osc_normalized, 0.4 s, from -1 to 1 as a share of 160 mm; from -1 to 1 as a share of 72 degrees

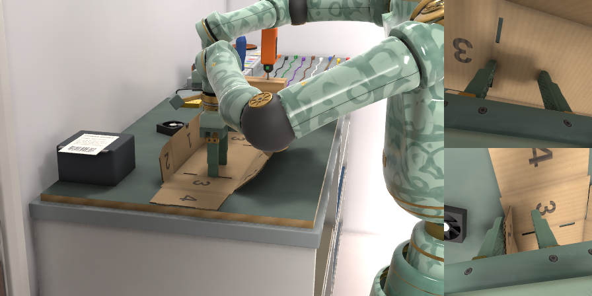R 528 -174 59, -5 1 -100, -99 11 6, 40. L 494 61 30, 0 0 -100, -9 -100 0, 64. Base. Camera 298 1299 478, 14 -94 -31, -99 -15 1

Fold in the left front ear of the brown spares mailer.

[-0.203, 0.232, -0.063, 0.003, 0.000, -0.001, 0.58, 0.000, 0.000, 0.000, 0.000, 0.000, 0.000, -0.17, 0.000, 0.000, 0.000]
